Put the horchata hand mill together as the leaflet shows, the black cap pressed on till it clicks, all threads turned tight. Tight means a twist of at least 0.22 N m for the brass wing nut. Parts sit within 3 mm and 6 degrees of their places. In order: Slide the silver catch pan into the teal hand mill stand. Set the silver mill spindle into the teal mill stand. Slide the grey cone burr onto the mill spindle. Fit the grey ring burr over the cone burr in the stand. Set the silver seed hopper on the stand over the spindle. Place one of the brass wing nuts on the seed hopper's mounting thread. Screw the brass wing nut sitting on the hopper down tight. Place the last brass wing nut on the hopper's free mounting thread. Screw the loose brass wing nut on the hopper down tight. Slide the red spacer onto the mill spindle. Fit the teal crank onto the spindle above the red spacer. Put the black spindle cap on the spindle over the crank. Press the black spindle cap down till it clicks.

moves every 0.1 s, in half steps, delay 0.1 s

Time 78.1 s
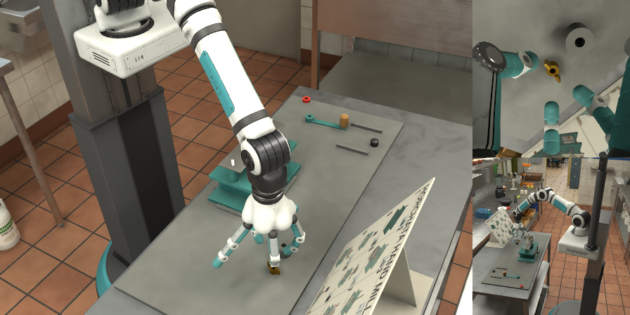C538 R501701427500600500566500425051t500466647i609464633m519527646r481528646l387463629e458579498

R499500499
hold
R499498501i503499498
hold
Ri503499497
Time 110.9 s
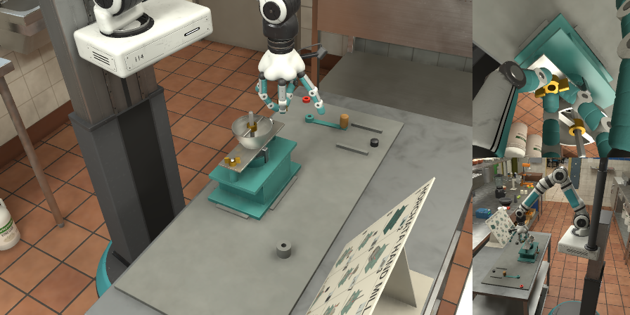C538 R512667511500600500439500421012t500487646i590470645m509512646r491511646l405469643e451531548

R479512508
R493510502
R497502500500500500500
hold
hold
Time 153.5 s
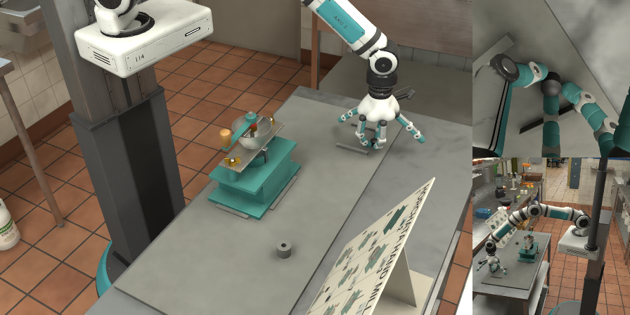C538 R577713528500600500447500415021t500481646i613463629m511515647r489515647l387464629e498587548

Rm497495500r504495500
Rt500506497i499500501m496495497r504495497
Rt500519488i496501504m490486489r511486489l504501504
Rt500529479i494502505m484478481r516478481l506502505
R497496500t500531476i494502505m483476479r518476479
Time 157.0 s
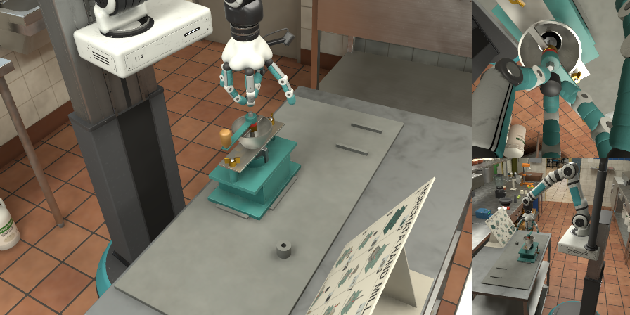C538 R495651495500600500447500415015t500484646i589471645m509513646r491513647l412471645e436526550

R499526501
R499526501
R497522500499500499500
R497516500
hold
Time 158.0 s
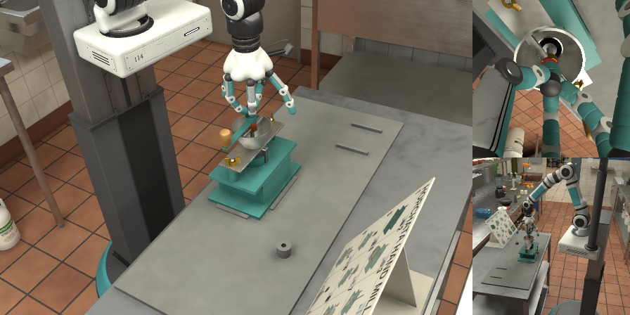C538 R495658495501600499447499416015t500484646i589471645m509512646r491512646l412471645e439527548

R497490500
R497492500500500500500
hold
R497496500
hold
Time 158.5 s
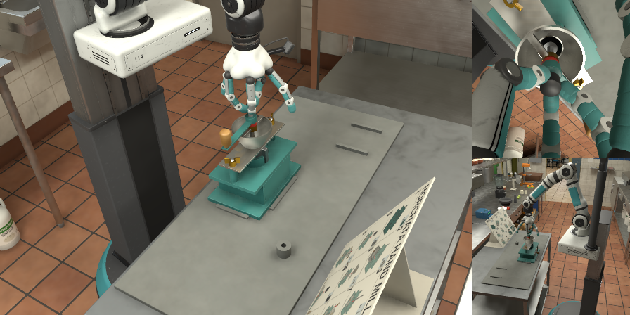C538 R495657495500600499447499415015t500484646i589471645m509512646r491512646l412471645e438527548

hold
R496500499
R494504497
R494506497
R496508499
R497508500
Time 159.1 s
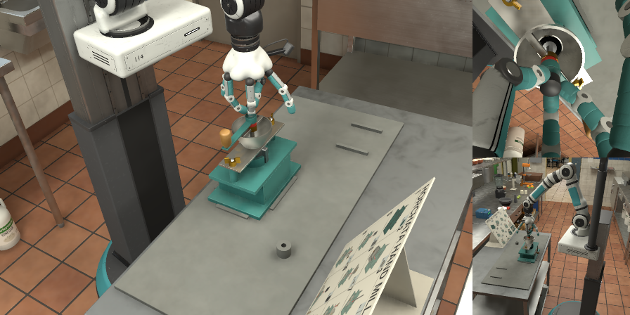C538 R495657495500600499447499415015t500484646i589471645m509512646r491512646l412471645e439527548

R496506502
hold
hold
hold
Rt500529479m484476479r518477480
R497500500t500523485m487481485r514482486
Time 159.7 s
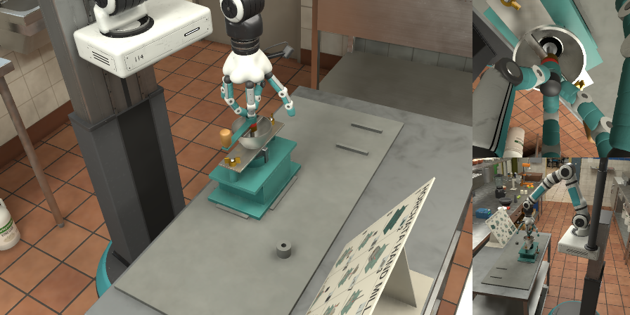C538 R494659495500600499447499415015t500484646i589471645m509512646r491512646l412471645e439527547

Rt500508496m495493496r505494496
R497500500t500499500m499500500r499500500
Rm500501500
Rt500500499r500500499
Rt500500499m501500499r500500499
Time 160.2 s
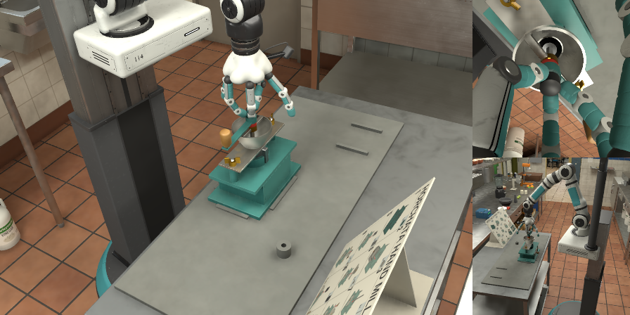C538 R495659495500600499447499415019t500481646i589471645m510514647r489514647l412471645e440527547

Rt500498499i502499499m502502499r499502499l498499499
Rt500493500i509497495m505507500r496506500l491497495
Rt500488500i513496493m507510500r494510500l487496493
R497486500t500488500i513496492m507510500r493510500l483494489
R494474497t500489500i512496492m507509500r493510500l486495490
R485468484t500490501i510497492m507509501r493509501l489496492
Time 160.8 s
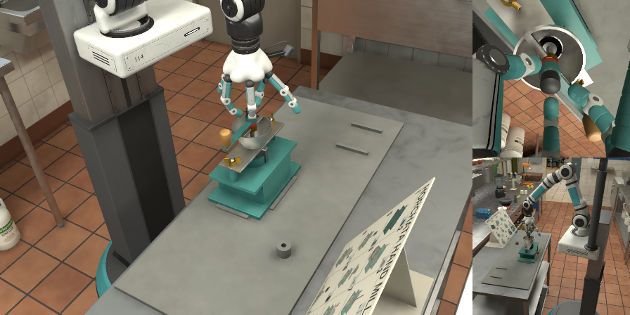C538 R495657495500600499447499415043t500469646i602467638m517523646r483523646l397466637e439527547

R476472467t500490501i508497494m507509501r493509501
R473488461501500501500t500494500i505498495m505507500l496499497
R473506464t500497500i503499497
R482520478
R493526493
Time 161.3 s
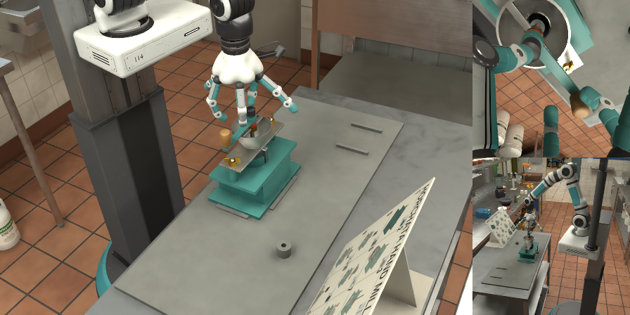C538 R489655487500600500447500415067t500458646i612464630m524534647r476533647l387463629e437527546

R496530502
R497536500
R496536499
Rt500497503
Rt500497504
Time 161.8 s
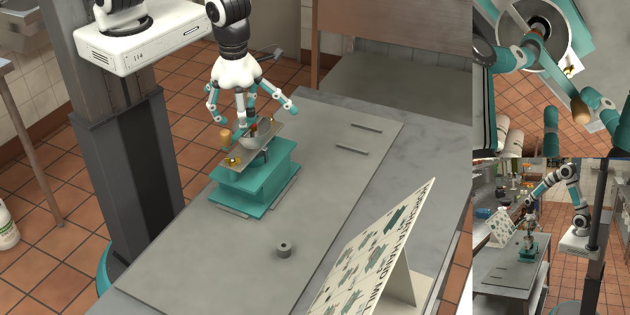C538 R489656487503600503447504415066t500460644i612463629m525534646r475534647l387463629e438528544

Rt500496504
R494530497t500496505
R494522497t500495505
R494512497t500495505
R496492499
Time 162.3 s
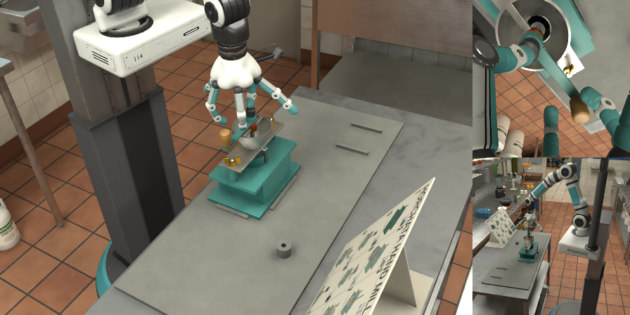C538 R489655487503600503447504415067t500459647i612463629m525534646r475534647l387463629e437528544

R496470502
R496444510t500499500
R492430523t500502498
R486428536t500503497
R484430543500500500500
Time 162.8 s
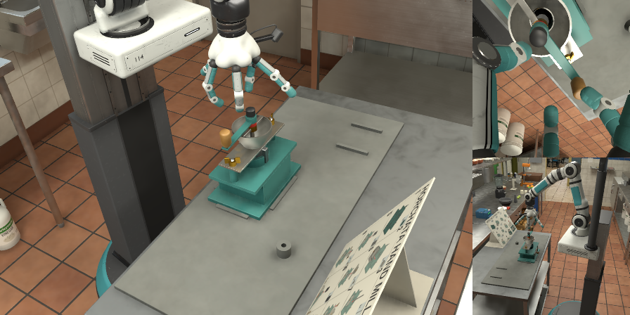C538 R488643489500600500447500415069t500457648i612463629m525534646r475534647l387463629e432524551

R486438542
R487448534
R491462524
R495478514
R496490504
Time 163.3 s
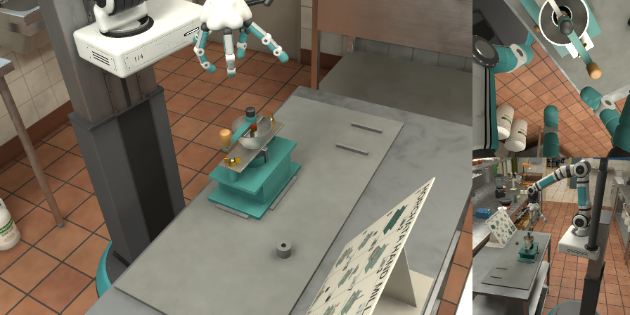C538 R485629499500600499447500415068t500458646i612463629m525534646r475534647l387463629e421521564

R497498500
hold
hold
hold
hold
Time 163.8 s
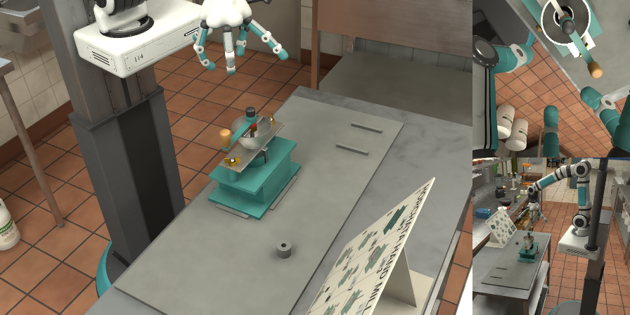C538 R485629499500600500447500415068t500458646i612463629m525534646r475534647l387463629e421521564

hold
hold
hold
hold
hold
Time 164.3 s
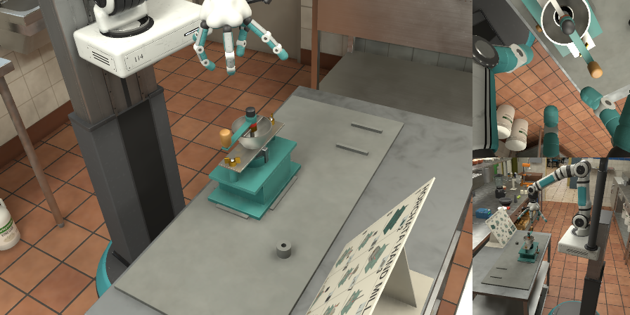C538 R485629499500600500447500415068t500458646i612463629m525534646r475534647l387463629e421521564

done
